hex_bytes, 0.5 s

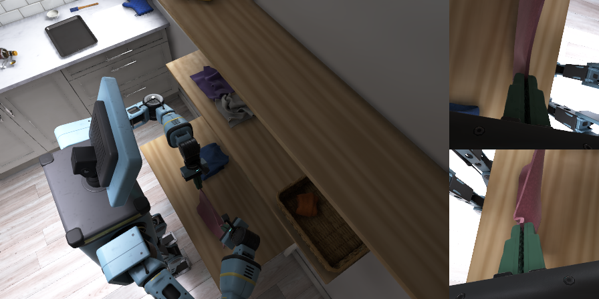R -13 1201 320, -37 82 43, 60 -14 79, 3. L -130 1204 510, 13 91 -39, -85 -10 -51, 3. Base. Camera 2236, -1 87 50, 100 1 0

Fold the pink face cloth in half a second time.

5F09C49E081764972FFEA71F585A0189A6A6808FFF800800800
